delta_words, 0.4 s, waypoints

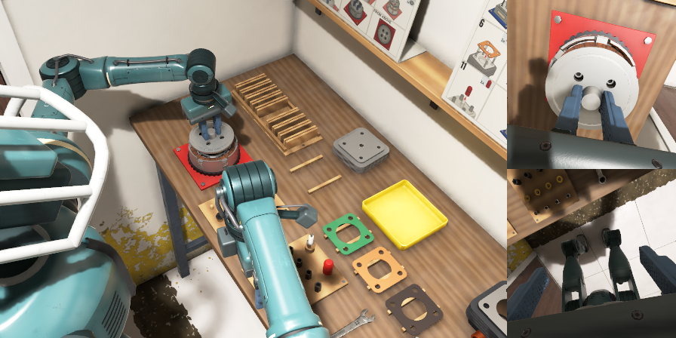R -9 759 454, 0 100 0, 32 0 -95, 110. L -109 948 955, 4 100 4, -86 6 -50, 23. Base. Camera 1047, 0 75 66, 100 0 0

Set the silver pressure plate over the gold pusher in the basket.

R right 0 L right 1 down 4 near 1 tipaway 0 close 23 B500500500
